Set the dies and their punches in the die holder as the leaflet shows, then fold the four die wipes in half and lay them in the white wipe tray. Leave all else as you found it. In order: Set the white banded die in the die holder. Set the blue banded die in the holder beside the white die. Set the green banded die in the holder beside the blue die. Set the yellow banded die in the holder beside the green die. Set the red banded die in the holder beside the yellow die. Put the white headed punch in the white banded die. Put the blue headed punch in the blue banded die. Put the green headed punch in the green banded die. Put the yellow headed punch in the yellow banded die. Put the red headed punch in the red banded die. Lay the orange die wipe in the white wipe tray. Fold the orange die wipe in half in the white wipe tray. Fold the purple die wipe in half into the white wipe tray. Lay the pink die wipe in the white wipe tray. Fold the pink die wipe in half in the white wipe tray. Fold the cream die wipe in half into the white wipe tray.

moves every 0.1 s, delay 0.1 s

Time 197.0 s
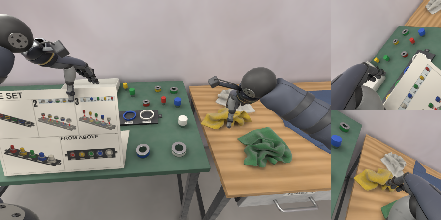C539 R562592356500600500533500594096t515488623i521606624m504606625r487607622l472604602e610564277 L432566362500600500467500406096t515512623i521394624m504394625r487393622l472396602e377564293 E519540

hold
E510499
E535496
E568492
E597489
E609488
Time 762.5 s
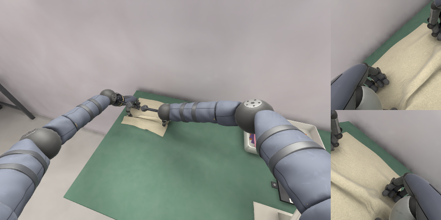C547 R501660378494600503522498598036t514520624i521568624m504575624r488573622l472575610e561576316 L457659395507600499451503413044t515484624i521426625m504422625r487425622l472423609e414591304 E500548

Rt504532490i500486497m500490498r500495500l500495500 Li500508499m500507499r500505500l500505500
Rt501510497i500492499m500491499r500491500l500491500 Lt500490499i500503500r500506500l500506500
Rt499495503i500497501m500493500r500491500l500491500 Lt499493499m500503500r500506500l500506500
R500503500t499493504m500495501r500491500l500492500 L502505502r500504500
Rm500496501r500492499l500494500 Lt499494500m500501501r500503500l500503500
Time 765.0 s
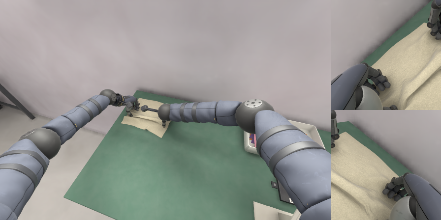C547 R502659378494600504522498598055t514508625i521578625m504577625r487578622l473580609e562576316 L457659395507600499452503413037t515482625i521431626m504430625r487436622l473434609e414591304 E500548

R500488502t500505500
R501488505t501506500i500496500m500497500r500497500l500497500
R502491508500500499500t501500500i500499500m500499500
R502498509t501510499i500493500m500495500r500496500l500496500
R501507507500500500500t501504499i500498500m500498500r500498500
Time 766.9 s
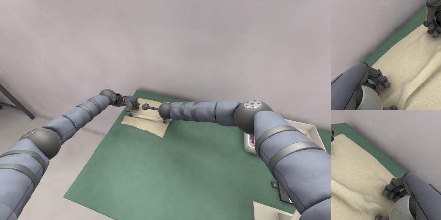C547 R503659382495600505522496597038t515520624i521573625m504574625r487574622l473576609e561577315 L457659395507600499452503413037t515482625i521431626m504430625r487436622l473434609e414591304 E500548

hold
Lr500499500
R499503501 L499505500i500499500r500496500l500497500
R499504501 L499504500t500496500i500498500m500499500r500493500l500493500
R499504501 Lr500493500l500493500
R500505501 L500503501t499495500i500498500
hold
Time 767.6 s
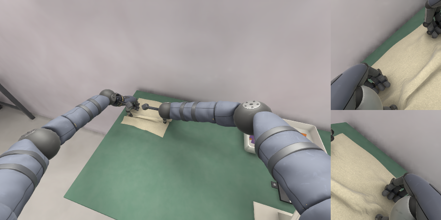C547 R503659382495600505522496597038t514520624i521573625m504574625r487574622l473576609e561577315 L456659395507600499451503413037t516482625i521429626m504429625r487429622l473427609e414591304 E500548

R500504500t501504500i500499500m500499500r500494500l500495500 Lt499494499i500503499r500506500l500505500
Rt502512498i500494499m500497499 Lt500488498i500506499m500502500l500506500
R499504500t502523495i500488498m500494499 Lt501480496i500510498m500504499
R500505500t504534489i499483496m500491498l500498500 L500503502t502472492i499512497m500507498
R500504500t502523493i499489498r500497500l500497500 Lt503470489i499515495m500509497r500502500l500503500
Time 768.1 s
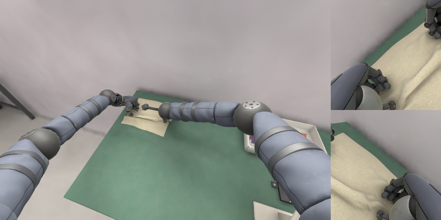C547 R503660382495600505522496597011t516539620i521562623m504569624r487568622l472571609e561577315 L457660395508600499451503413014t516464621i521438624m504432624r487434622l473432609e414591303 E500548

Rt499488504i500505502m500501501r500498500 Lt501484495i500509498m500507499r500504500l500504500
R499503496t499488505i500503502m500500501r500495500l500495500 Lt500496499r500504500l500505500
R499504496t499493504i500500501m500499501r500495500l500495500 L500501500t499501501i500504500m500501501r500505500l500504500
Rt500501500i500498499 Lt499503502i500503500l500502500
R499505497 L500502501t499507503i500499500m500498501r500500499l500498500
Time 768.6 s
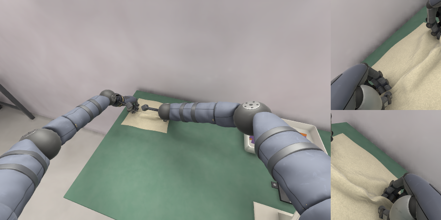C547 R503660382495600506522496597014t516536622i520561624m504569625r487562622l472564609e561577315 L457660395508600500451503413001t517457620i521442624m504439623r487439622l473438609e414591303 E500548

R499505496t500504499i500498500m500495500r500499500l500499500 Lt499512504i500495501m500497502r500497500l500496500
Rt500506498i500497499 Lt499512504i500493502r500496500l500496500
Rt501509497i500495499m500493499 Lt499511503m499496503
Rt501505498r500499500l500499500 Lt499511503m499495503
Rt500501500i500499500m500494499 Lt499511502
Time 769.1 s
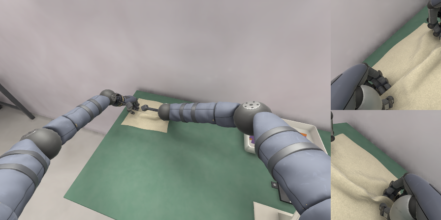C547 R502660381495600506522495597006t516543620i520558623m504568625r487561622l472563609e561577315 L457660395508600500451503413013t516465623i521436625m504438625r487435622l472434609e414591303 E500548

Rt500497501i500500501 Lt499511502m500495502
Rt499495502i500502501m500496500 Lt499511502m500495502
Rr500499500l500499500 Lm500494502
Rt500495502 Lt499510502
Rt499490502i500505501m500496500r500505500l500505500 L499505499m500495501
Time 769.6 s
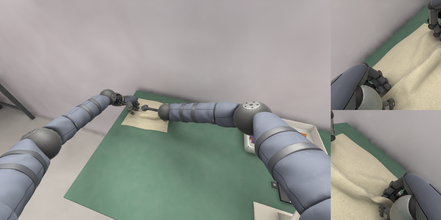C547 R502660381495600506522495597011t515538622i521560624m504569625r487560622l472562609e561577315 L457659395508600500451504413018t515469624i521436626m504436626r487435622l472434609e414591304 E500548

R499506497m500495500 Lt499510501
Rt499492502m500494500
Rt500493502
Rt500493502m500494500
Rt500492502m500494499 L498505499500500500500m500498501
R500500501500500500500m500493499 L500501501
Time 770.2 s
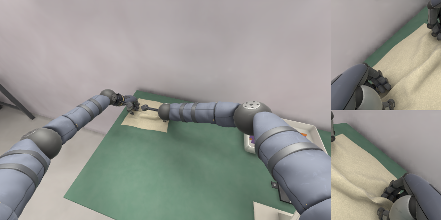C547 R502659382495600506522495597019t515532624i521565625m504567626r487565622l472567609e561577315 L457659396508600500451504413020t515471624i521436626m504435625r487435622l472434609e414591304 E500548

Rt499492501 Lt499509502
R499501500t499493501m500499500 L499501500
Rm500503500 Lt500505501m499500500
Rm500504500 Lt500503501m500501500
Lm500502499l500499500
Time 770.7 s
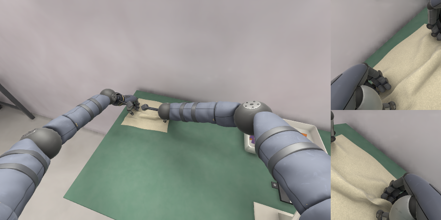C547 R503659382495600506522495597021t515528625i521565625m504563625r487565622l472567609e561577315 L457659396508600500451504413025t515475625i521436626m504433626r487435622l472434609e414591303 E500548

Lt500502500
Rt500496500 L499503499501500499500t500502500
Rt500497500 L499503499503500499500t500501500
L499503499503500499500t500499500i500501500m500501500r500501500l500501500
Lt500494499i500503500r500506500l500506500
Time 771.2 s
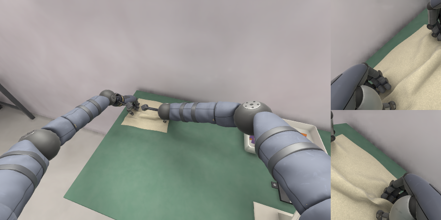C547 R502659381495600506522495597022t515527624i521565625m504565625r487565622l472567609e561577315 L457659396509600503451507413023t515474625i521436626m504435625r487435622l472433609e413592303 E500548

L500503501501500499500t501487497i500506498m500503499
Rt500498501 Lt502481494i500509497m500504498r500505500l500505500
Rt500499501 Lt500494499i500502500m500501500r500503500l500503500
L501501502t500493498i500503500m500502500
L501499502t501489496i499507498m500503499l500502500
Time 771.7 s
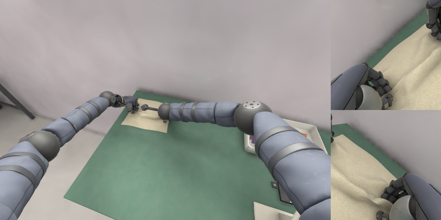C547 R502659381495600506522495597023t514527625i521565625m504565625r487565622l472567609e561577315 L457660396510599503451508413006t516461622i521442625m504439624r487442622l472440609e413592302 E500548

Rt501500500 L500501501t502483493i499511496m500505498r500502500l500502500
Rt500501500 Lt501489496i500507498m500504499r500502500l500502500
L500502501t501494498i500505498m500501500r500503500l500502500
L501503501t500498500i500504499m500499501l500502500
Rt501501500 L500504500t500501501i500503500r500502500
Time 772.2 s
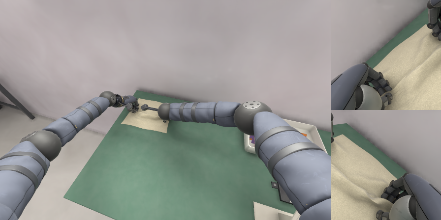C547 R502659381495600506522495597022t515528625i521565625m504565625r487565622l472567609e561577315 L457660396510599504451508413000t516458621i521444624m504443623r487445622l472443609e414593303 E500548

Lt500503501i500502500m500498501
Rt501501499 L500505499t500503501i500501500r500502500l501501500
Lt499504502m500499502l501502500
Rt501502499 L500505499i500499500r500501499l500501500
L499505500t499505502r500498499l500497500
Rt500502500 L500505500t499506502i500497501r500495500l500494500
Lm500498501r500494500l500494500
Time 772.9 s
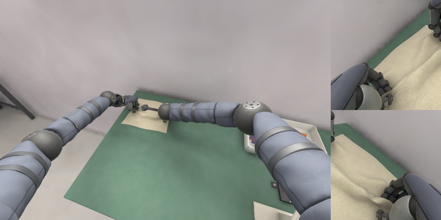C547 R502659381495600506522495597021t515529624i521565625m504565625r487565622l472567609e561577315 L458660397510599504451509413001t516460623i521443625m504443624r487444621l472442609e415593303 E500548

L499505500t499507502
Lt499508502i500499500m500497501
Lt499508502m500497501
Lt499509502m500497501
Ri500499500r500498500l500499500 Lt499510502
Rt500504499i500498500m500499500r500494500l500494500 L499504499
R500499501t501515496i500492498m500496499 L499503499i500502500l500501500
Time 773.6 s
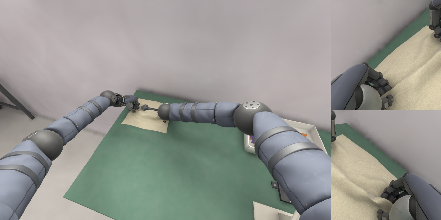C547 R502659381495600506522495597020t515529624i521564625m504565625r487565622l472567609e561577315 L458660397510599504451509413006t516462623i521441626m504441625r487440621l472439609e415592303 E500548

R500498501t500505500i500495500m500495500 L498501498t500499500i500504499m500501500r500506500l500506500
R500497500 L498500498t501486495i499510496m500505498
Rt500501500i500499500m500499500r500497500l501497500 Lt503474489i499514494m500508497
Rt502518493i500490496m500495498r500496500l500496500 Lt503474487i499513494m500508496
Rt503529487i500484494m501492497r500496500l500496500 Lt503478489i499513495m500505498r500501500l500501500
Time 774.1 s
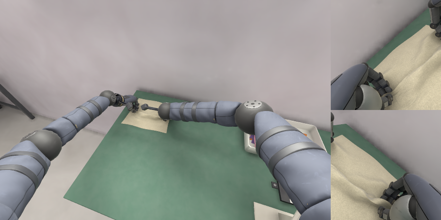C547 R503658381495600506522495597007t516537623i520558625m504560625r487558622l472560609e562577315 L458660396510599504451508413000t516458622i521445624m504446623r487446621l472444609e414592303 E500548

Rt504529485i499484493m501491496 Lt504473485i499517492m501506497r500501500l500501500
Rt503528485i499483493r500498500 Lt504472485i499519492
Rt503529484i499482492m500493497r500498500l500498500 Lt504471484m501507497r500502500l500502500
Ri499481492m500492497
Rt503529484r500498500l500498500 Lt504471484i498521491m500508497
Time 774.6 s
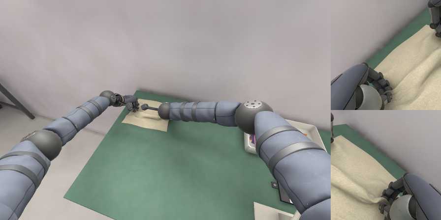C547 R503658381495600506522495597000t518542622i524557625m505557624r487554622l472556609e562577315 L457660396510599504451508413000t516455622i522444625m505446623r487448621l472446609e414592302 E500548

Rt503530483i497480491l501498500
Rm500492497 Lr500501500l501501500
Lt505470483i498523490m500509497r500502500l500502500
Lm500509496
Rr500499500
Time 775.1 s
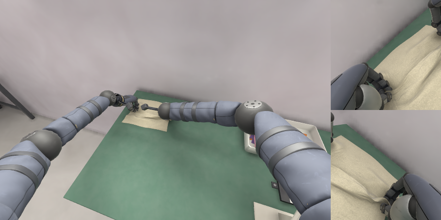C547 R503658381495600506522495597000t514543622i516558625m504555624r487553622l473554609e562577315 L457659396510599504451508413000t516455622i522444626m504446624r487450621l472448609e414592303 E500548

Ri503478491 Lt504470482i496523489m501510495r500501500
Rm501492496 Ll501501500
Ri501478491
R500499499t503530483m501491496r500499500l500499500
hold
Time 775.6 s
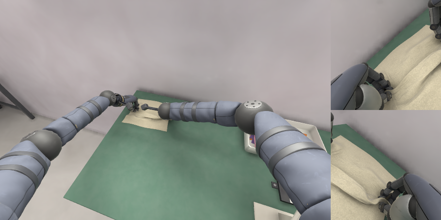C547 R503658381495600506522495597000t517543622i526556625m504556624r487552622l473554609e562577315 L457660396510599504451508413000t516454622i523444626m504446624r487451621l473450609e414592302 E500548

hold
Rt503530483m500490496
hold
Ri495479491l500499500
R500498500t503531483m501490495r500499500 L500498500
R500497500i496478490 L500497500
R501495500i501477490l500499500 L500495500
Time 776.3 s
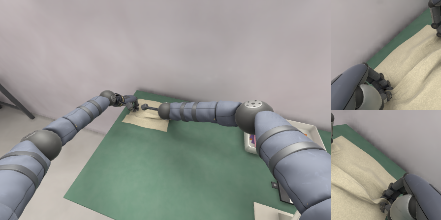C547 R502658381495600506522495597000t514544622i518558626m503555625r487550622l473552609e562576315 L458659396510599504451508413000t516454622i523444626m504446624r487451621l473450609e414592302 E500548

R501493499i501476489m501490495 L500492500
R500490499r500499499 L500489500
R500487500 L500488499
R500486500 L500486499
R500486499 L500485500
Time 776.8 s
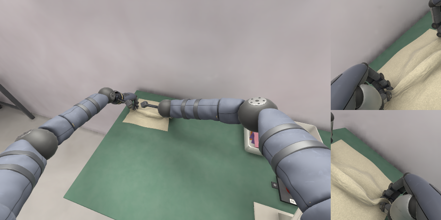C547 R503652381495600506522495597000t516545622i521558626m503555625r487549621l473551609e564573316 L457654396510599504451508413000t516454622i523444626m504446624r487451621l473450609e411590302 E500548

R501485500 L500484500500499500500
R500485500e502489503 L500484500
R500486500 L500486500500500501500
R500487500 L500488500
R501490500 L500490500
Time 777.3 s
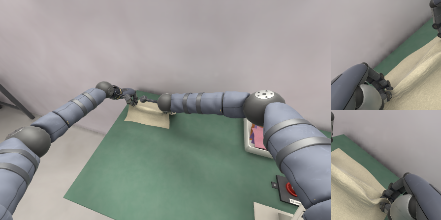C547 R503645381495600506522495597000t516545622i521558626m503555625r487549621l473551609e566568317 L457646396509600504452508413000t516454622i523444626m504446624r487451621l473450609e408587303 E500548

R500492500 L500491500
R500494500 L500494500
L500497500
L500499500
hold
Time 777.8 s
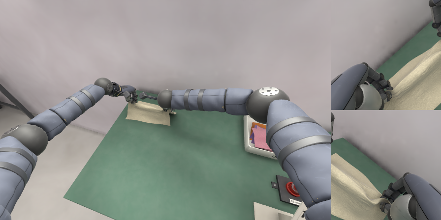C547 R503641381495600506522495597000t516545622i521558626m503555625r487549621l473551609e567567317 L457642397509600504452508413000t516454622i523444626m504446624r487451621l473450609e408586303 E500548

hold
hold
R500499499
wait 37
R501498500 L500498500
R501496500 L500495500
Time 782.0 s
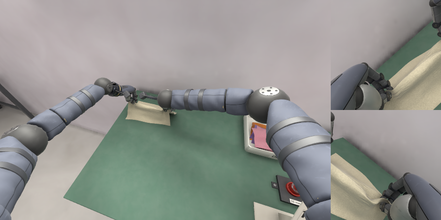C547 R503641381495600506522495597000t516545622i521558626m503555625r487549621l473551609e567567317 L458642397509600504452507413000t516454622i523444626m504446624r487451621l473450609e408586303 E500548

R500492500 L500491500
R500489500 L500488500
R500484500 L499485500
R500480500e503487502 L500481499
R500478499e503485502 L500477500e494488502
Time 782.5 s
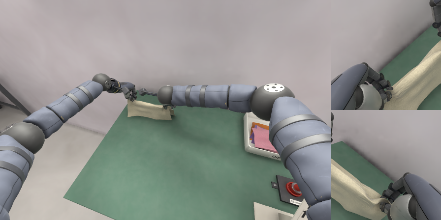C547 R503634381495600506522495597000t516545622i521558626m503555625r487549621l473551609e569563317 L458635397509600504452508413000t516454622i523444626m504446624r487451621l473450609e405583303 E500548

R500477499e502486502 L500476500499500500500
R500476500 L500476500
R500476500 L500476499
R500476500 L500475500
R500475499 L500476500
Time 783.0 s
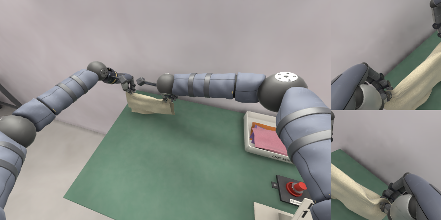C547 R503621381495600506522495597000t516545622i521558626m503555625r487549621l473551609e571556318 L457622397509600503452507413000t516454622i523444626m504446624r487451621l473450609e403577304 E500548

R500476499501500499500 L500476500
R500476500e502485500 L500476500
R500478500e502485500 L500477500499500500500e500494501
R501480500 L500479500e499488503
R501484500 L501484500
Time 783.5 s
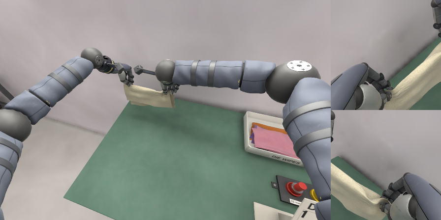C547 R503609381496600507522494597000t516545622i521558626m503555625r487549621l473551609e572549318 L458609396509600502452506413000t516454622i523444626m504446624r487451621l473450609e402572306 E500548

R500487500 L500486500
R500491500 L500491499
R500494500 L499494500
hold
hold
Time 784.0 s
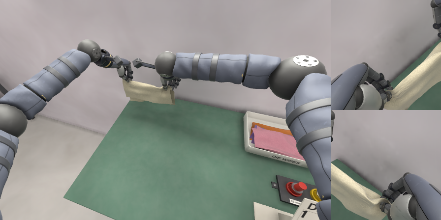C547 R503604381496600507522494597000t516545622i521558626m503555625r487549621l473551609e572547318 L457605397509600502452506413000t516454622i523444626m504446624r487451621l473450609e402570306 E500548

hold
hold
hold
hold
hold
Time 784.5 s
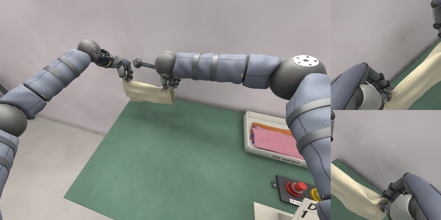C547 R503604381496600507522494597000t516545622i521558626m503555625r487549621l473551609e572547318 L457605397509600502452506413000t516454622i523444626m504446624r487451621l473450609e402570306 E500548

B500500501
B500500506
B499500514
B499500523
R498499499 B499500532
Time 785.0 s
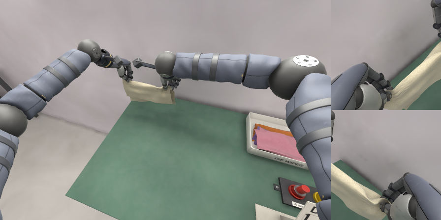C547 R503604381496600507522494597000t516545622i521558626m503555625r487549621l473551609e571547318 L457605396509600502452506413000t516454622i523444626m504446624r487451621l473450609e401570306 E500548

B498500540
L498500500 B498500547
R499499499 L498499499 B498500554
B497500561
R499500500 L499500499 B496500566
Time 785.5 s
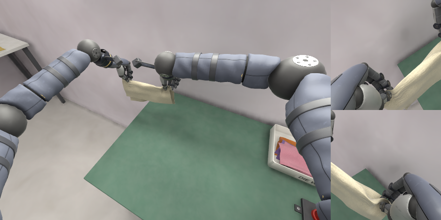C547 R502604381496600507522494597000t516545622i521558626m503555625r487549621l473551609e571547318 L457605396509600502452506413000t516454622i523444626m504446624r487451621l473450609e401570306 E500548

B497500570
B497500574
L499500500 B496500578
B496500580
B497500581
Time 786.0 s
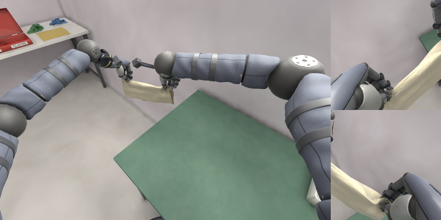C547 R502604381496600507522494597000t516545622i521558626m503555625r487549621l473551609e571547318 L457605396509600502452506413000t516453621i523444626m504446624r487451621l473450609e402570306 E500548

R499499499 B497500581
B496500580
B496500579
B496500576
B497500572
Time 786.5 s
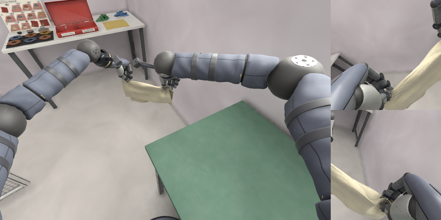C547 R502604381496600507522494597000t516545622i521558626m503555625r487549621l473551609e571547318 L457605396509600502452506413000t515453621i523444626m504446624r487451621l473450609e402570306 E500548

R501499499 B497500567
B497500562
R502500500 B497500556
L501499499 B498500549
R502500499 L502499499 B498500541
